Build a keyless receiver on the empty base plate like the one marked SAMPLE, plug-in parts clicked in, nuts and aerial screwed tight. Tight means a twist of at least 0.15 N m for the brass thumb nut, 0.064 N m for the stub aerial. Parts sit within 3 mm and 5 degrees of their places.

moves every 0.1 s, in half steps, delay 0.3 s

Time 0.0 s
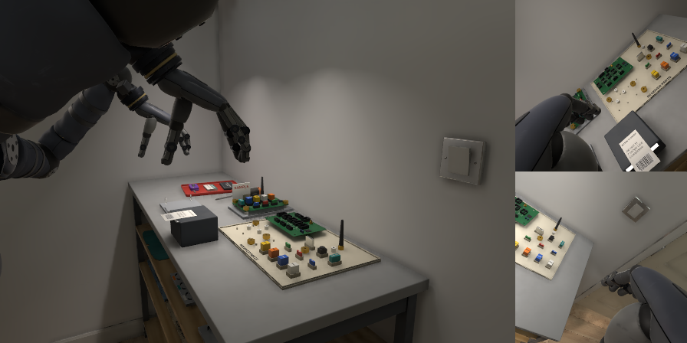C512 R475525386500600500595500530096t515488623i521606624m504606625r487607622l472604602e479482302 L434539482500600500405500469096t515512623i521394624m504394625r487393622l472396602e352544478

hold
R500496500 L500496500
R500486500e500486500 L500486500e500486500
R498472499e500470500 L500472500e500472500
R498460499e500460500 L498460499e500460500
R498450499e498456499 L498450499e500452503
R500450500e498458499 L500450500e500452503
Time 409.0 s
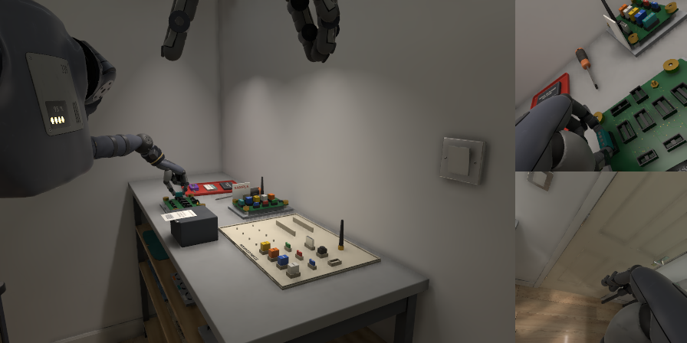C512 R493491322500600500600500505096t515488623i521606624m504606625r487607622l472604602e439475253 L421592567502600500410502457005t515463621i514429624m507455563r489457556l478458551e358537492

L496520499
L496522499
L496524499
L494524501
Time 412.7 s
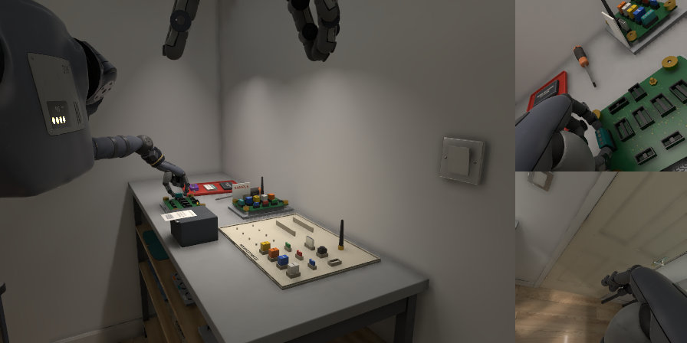C512 R493491323500600500600500505096t515488623i521606624m504606625r487607622l472604602e439475253 L421593567502600499409501457010t515464620i514422624m507455563r489457556l478458551e359537492

L519470492t501508503i501502501m499501511r501502510l501503509
L540470467t501509503i501510501
L562478441500498500500t501507503i501510501
L573486430500496500500t501496500i501505499l500500502
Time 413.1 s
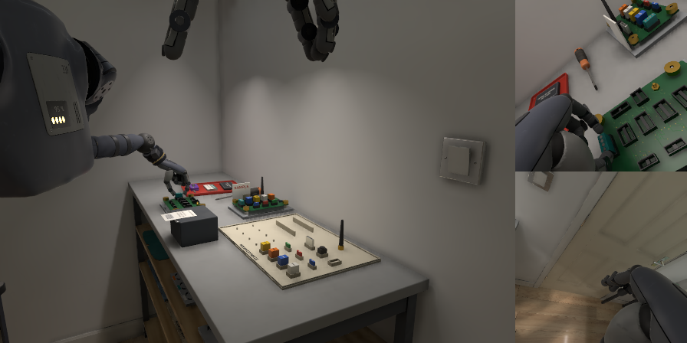C512 R493491323500600500600500505096t515488623i521606624m504606625r487607622l472604602e439475253 L424590567502600499410501457013t514469621i514426625m507456565r490458558l478459553e358536493

L577492428t502473493i503520493m500500499r500500499l500500498
L577494428500498500500t500496500i500502500m500500501r500500501l501500500
L576494430500496500500t499502502l501500500
L577496428t501492498i501509497m500500499r499500500l500500499
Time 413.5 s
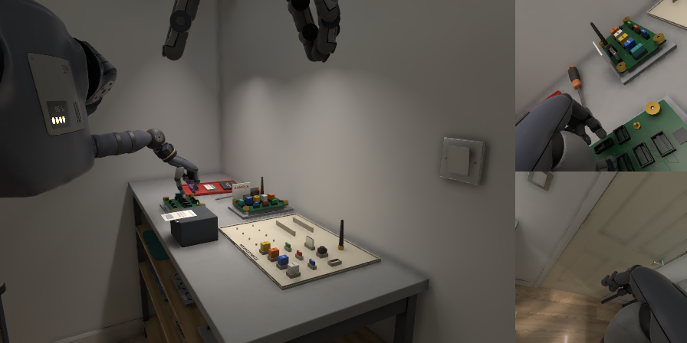C512 R493491323500600500600500505096t515488623i521606624m504606625r487607622l472604602e439475253 L437586555502600500410501456011t515472624i516435625m506456574r490459565l479461560e357537491

L578498426500498500500t500503501i499498501m500500501r499500500l500500501
L578496426500498500500m500500501l500500501
L577496428499496502500m500500501r500500501l500500501
L577498428
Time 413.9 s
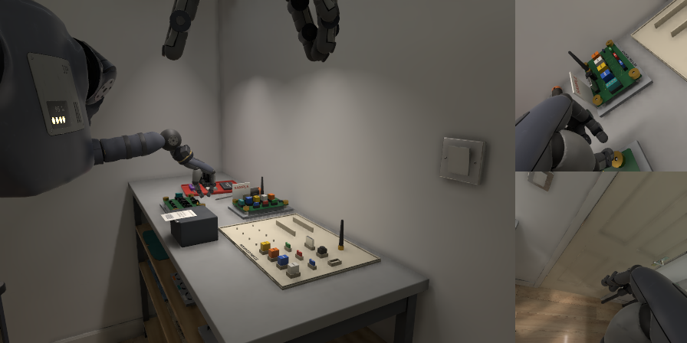C512 R493491323500600500600500505096t515488623i521606624m504606625r487607622l472604602e439475253 L454585539501600500411501454000t516461622i517446623m506457573r490460566l479461559e361541490

L577500428498498499500
L577500428498498499500i500499500
L576498427500498500500
L576500427500496500500t500501500
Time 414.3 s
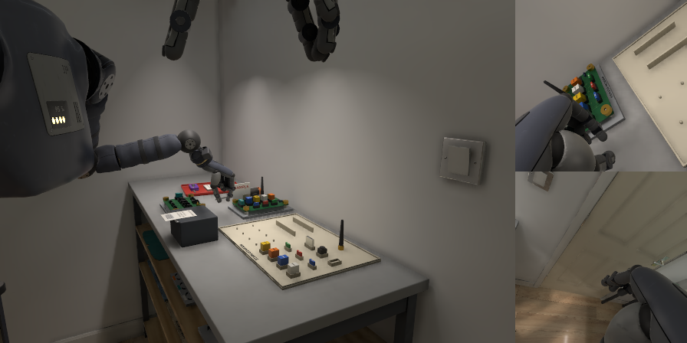C512 R493491323500600500600500505096t515488623i521606624m504606625r487607622l472604602e439475253 L474585521501600500412501452006t515468624i515438625m506456575r490460566l479461560e375549492

L577502428
L577500428500498500500
L577500428500498500500
L578502426500498500500
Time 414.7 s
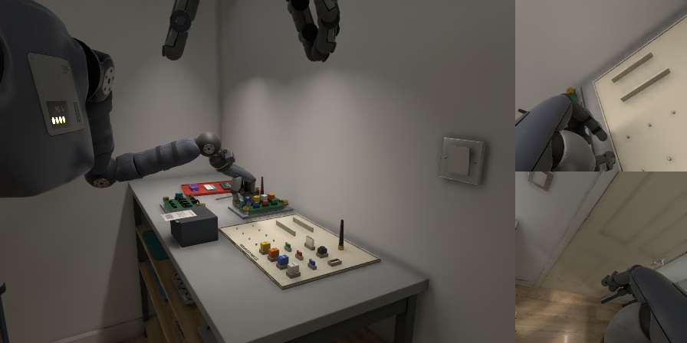C512 R493491323500600500600500505096t515488623i521606624m504606625r487607622l472604602e439475253 L489585507501600500414501450007t515469624i516438625m506456574r490460566l479461560e387554491

L578504426500498500500
L576504427500496500500
L576504427
L577506428498498499500
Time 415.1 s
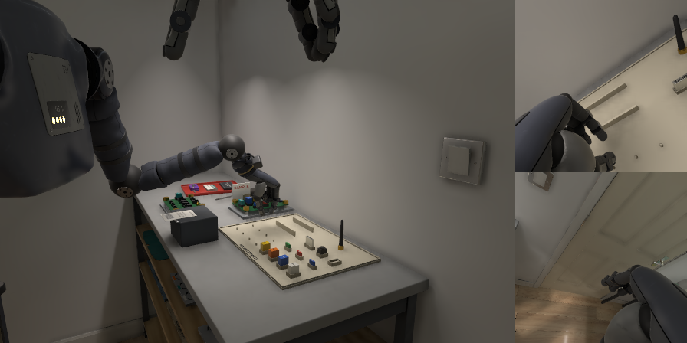C512 R493491323500600500600500505096t515488623i521606624m504606625r487607622l472604602e439475253 L509585489500600500414500448007t515469624i516438625m506456574r490460566l479461560e410561484

L575508431498498499500
L561512443500498500500
L543514457
L523508477
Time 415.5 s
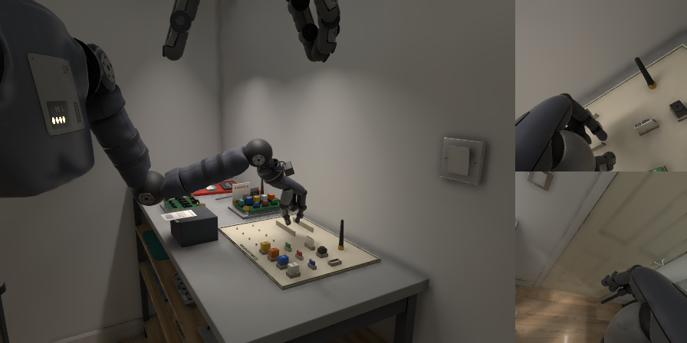C512 R493491323500600500600500505096t515488623i521606624m504606625r487607622l472604602e439475253 L524586476500600499416500446007t515469624i516438625m506456574r490460566l479461560e424562476

hold
hold
hold
hold
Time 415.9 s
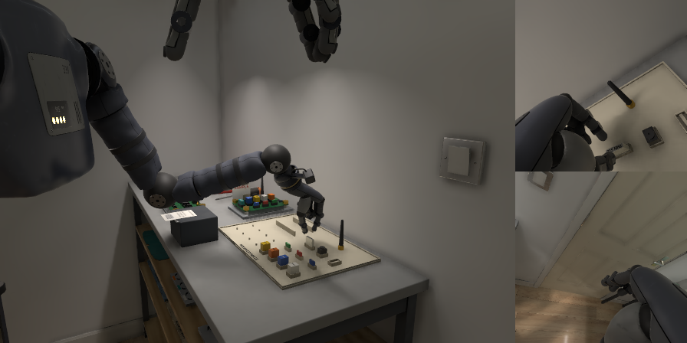C512 R493491323500600500600500505096t515488623i521606624m504606625r487607622l472604602e439475253 L532588468500600500416500446007t515469624i516438625m506456574r490460566l479461560e434562468

hold
L497510498510500490500
L495520494522500481500
L492524491527502478500
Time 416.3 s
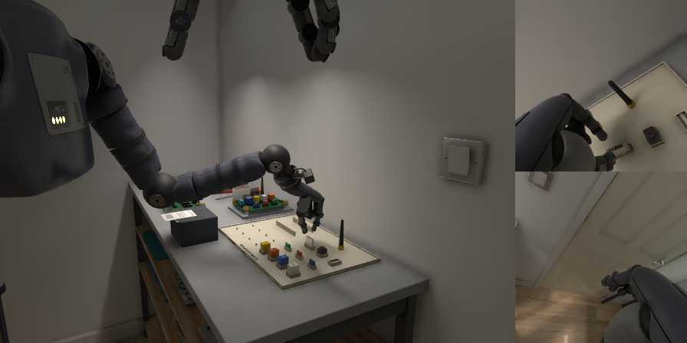C512 R493491323500600500600500505096t515488623i521606624m504606625r487607622l472604602e439475253 L532588468500600500416500446007t515469624i516438625m506456574r490460566l479461560e434562468

L494522491524502478500
L496522495514502485500
L498520499
hold
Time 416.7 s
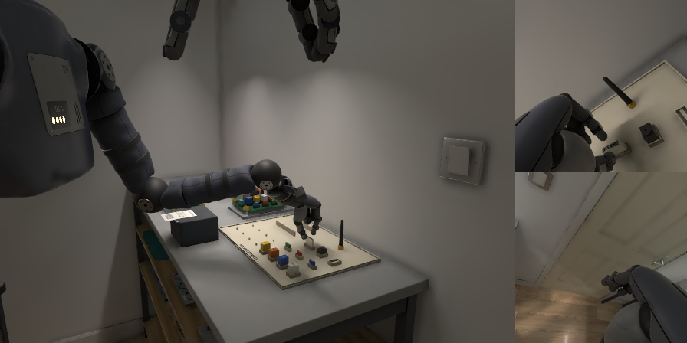C512 R493491323500600500600500505096t515488623i521606624m504606625r487607622l472604602e439475253 L531593467515597517417522449007t515469624i516438625m506456574r490460566l479461560e426565467

L500502500
Lt500497500i500504500
Lt500496500i500505500
Lt500496500
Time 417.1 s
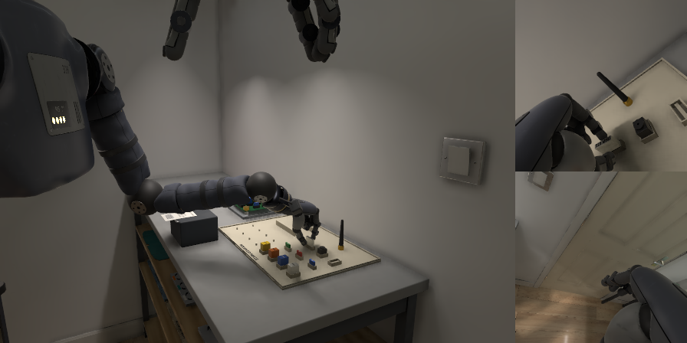C512 R493491323500600500600500505096t515488623i521606624m504606625r487607622l472604602e439475253 L531595467517597519417525449007t515469624i516438625m506456574r490460566l479461560e424566467

Lt500496500i501505500
Lt500496500i501505500
Li501505500
Lt500499500i500503499
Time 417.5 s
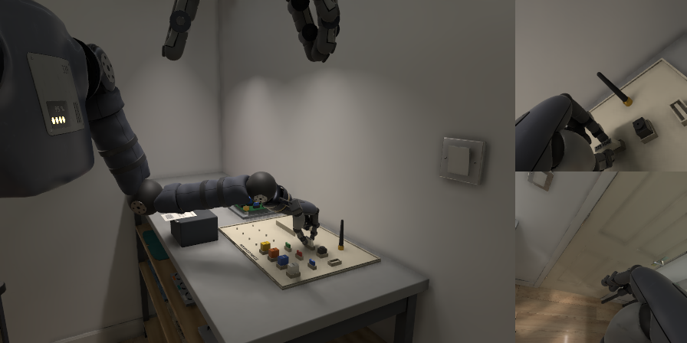C512 R493491323500600500600500505096t515488623i521606624m504606625r487607622l472604602e439475253 L531595467517597519417525449000t515465624i516443626m506457574r490460566l479461560e424566466

Lt500492497i501509496m500500498r500500498l500500498
Lt501486494i502515493m500500497r500500497l501500497
Lt502483493i503516493m500500497
Lt502484494m500500497r500500497l501499497
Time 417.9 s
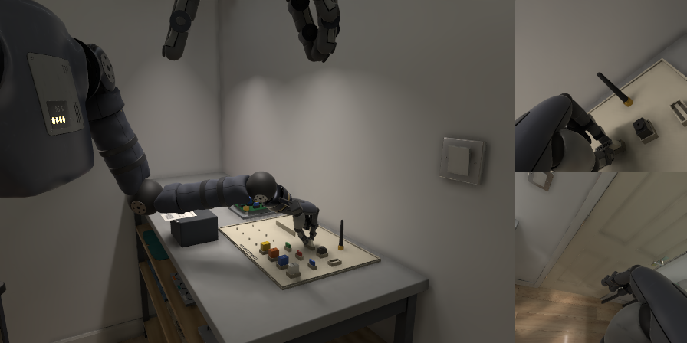C512 R493491323500600500600500505096t515488623i521606624m504606625r487607622l472604602e439475253 L531595467517597519417525449000t515465625i516445626m506457574r490460566l479461560e424566466

L500500500m500500497r500500497
Lm500500497l501500498
Lm500500497r500500497l500500498
hold
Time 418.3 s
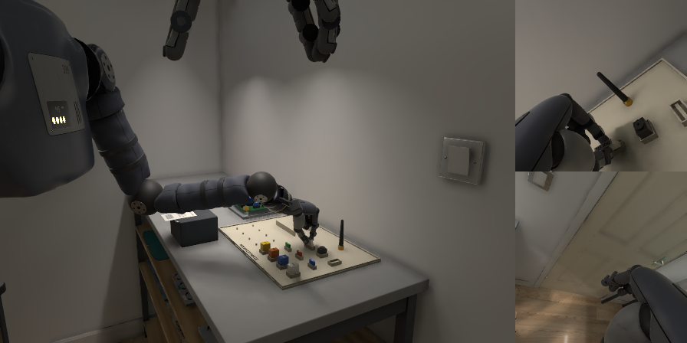C512 R493491323500600500600500505096t515488623i521606624m504606625r487607622l472604602e439475253 L531595467517597519417525449000t515463624i516446625m506456570r490460562l479460556e424566466

L500496500m500500497r500499497l500500498
L495482504
L489466512m500500497r500499498l500499498
L466464535499500502500e477492537
L445468559498500503500
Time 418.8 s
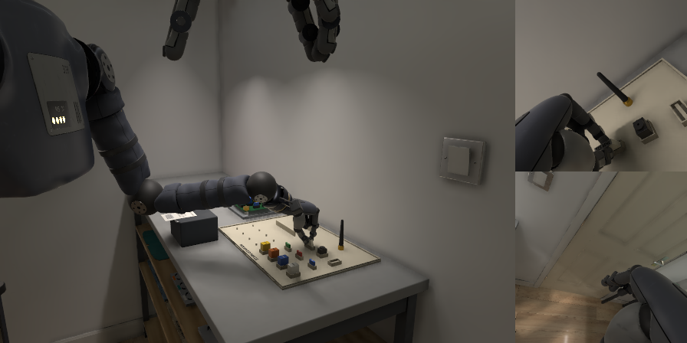C512 R493491323500600500600500505096t515488623i521606624m504606625r487607622l472604602e439475253 L531595467517597519417525449000t515463624i517446625m506456566r490459559l479460553e424566467

L432476574498500503500m500499498r500499499l500499499
L428482576495500504500
L428486576
L429488577498500503500r499499499
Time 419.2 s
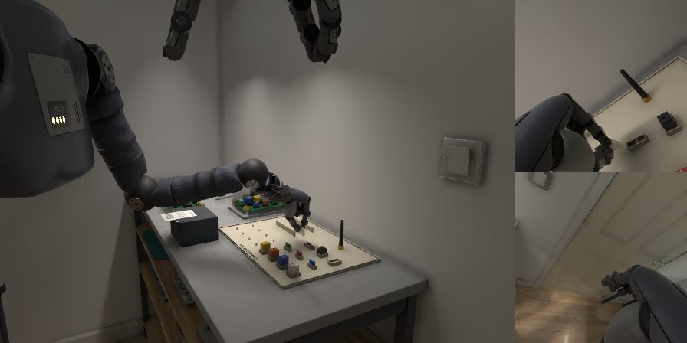C512 R493491322500600500600500505096t515488623i521606624m504606625r487607622l472604602e439475253 L524588474516597518417524449000t515463624i517446625m506456564r490459557l478459552e419564474

L429492577498500503500
L426494577496500502500e420456552
L426494577496500502500
L428494578496500505500
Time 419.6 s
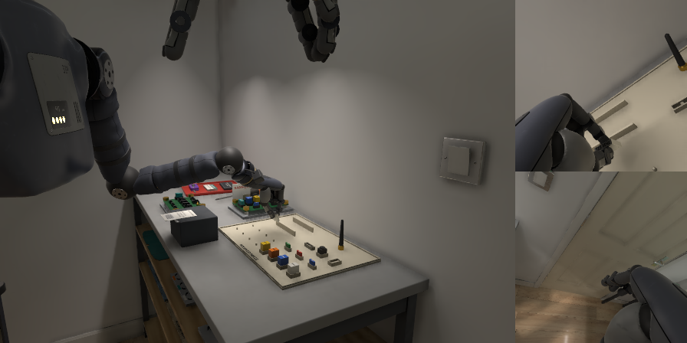C512 R493491323500600500600500505096t515488623i521606624m504606625r487607622l472604602e439475253 L506584493514598515417520449000t515463624i517446625m506455562r490458556l478458551e398558488

L426496577496500505500
L428498576498500503500
L428498576498500503500
L428498578498500503500
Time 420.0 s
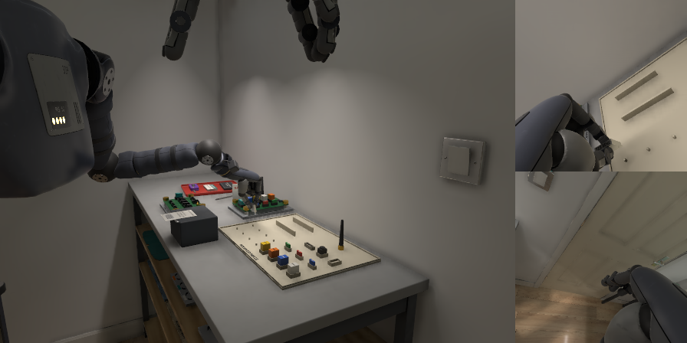C512 R493491323500600500600500505096t515488623i521606624m504606625r487607622l472604602e439475253 L489583510512599512416517448000t515463624i517446625m506455562r489457556l478458551e380546497

L428498578498500503500
L426500577496500502500
L426502577496500502500
L428502578498500503500e463472492
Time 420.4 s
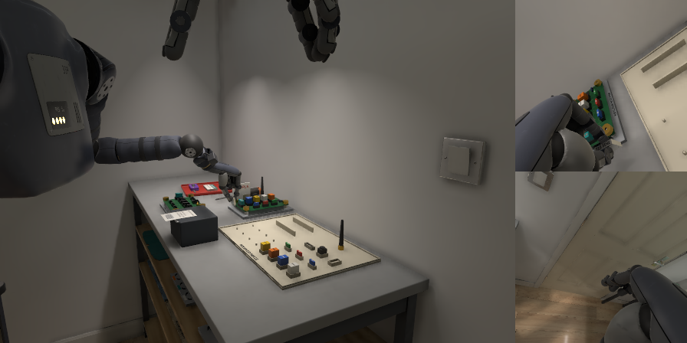C512 R493491323500600500600500505096t515488623i521606624m504606625r487607622l472604602e439475253 L473583527510599510416514448000t515463624i517446625m506455562r489457556l478458551e366536499

L428502578498500503500e477504477
L426504577498500503500e486522472
L428506576498500503500e494522478
L430510572498500503500e500514490
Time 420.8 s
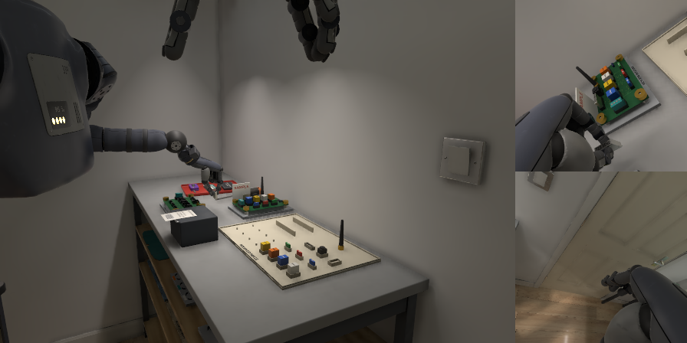C512 R493491323500600500600500505096t515488623i521606624m504606625r487607622l472604602e439475253 L457583544508599507415511448000t515463624i517446625m506455562r489457556l478458551e358530497

L443514559498502503500e503504500
L459514544
L477508523
hold
